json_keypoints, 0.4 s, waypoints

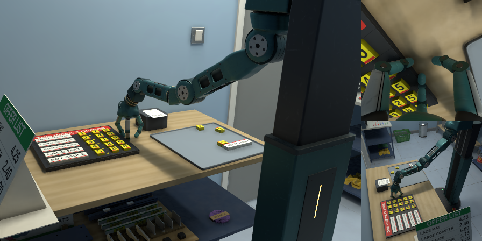R 666 158 801, 0 -1 -100, -86 -51 1, 43, tips 0 -29 151, 29 17 152, -23 13 151. Base. Camera -675 779 1377, 79 -52 -32, -54 -84 5
{"arm": {"points": [666.5, 158.9, 920.7, 693.3, 173.8, 800.6, 639.2, 142.1, 800.9], "thumb": [0.0, -29.0, 151.2], "index": [29.4, 17.0, 152.2], "middle": [-22.7, 13.1, 150.7]}, "base": [0.0, 0.0, 0.000]}

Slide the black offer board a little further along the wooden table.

{"arm": {"points": [663.9, 187.6, 915.7, 702.0, 210.3, 795.6, 624.8, 165.4, 795.8], "thumb": [0.0, -43.0, 154.2], "index": [29.2, 17.1, 152.1], "middle": [-45.8, 26.1, 154.7]}}
